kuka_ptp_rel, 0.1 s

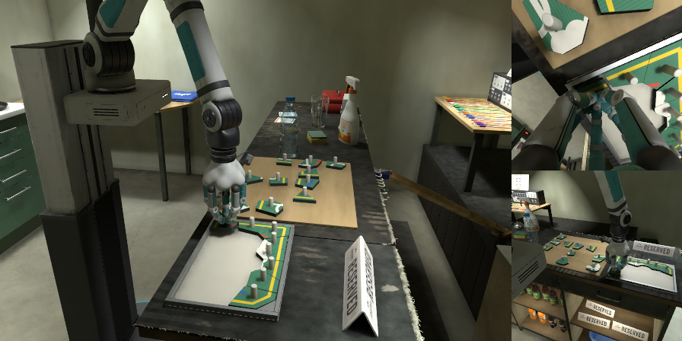R joints 36 40 113 0 26 46, 445 -278 46, 0 0 -100, 13 -99 0, 7, tips 0 -11 147, 11 -4 147, 7 9 147, -7 9 147, -11 -4 147. Torso joints 911. Base. Camera 614 -1094 505, -11 92 -38, 99 12 0

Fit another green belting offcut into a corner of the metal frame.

PTP_REL {A1 -0.07, A2 0.28, A3 0.07, A4 0.01, A5 -0.35, A6 0.06}
GRIP(0.0)
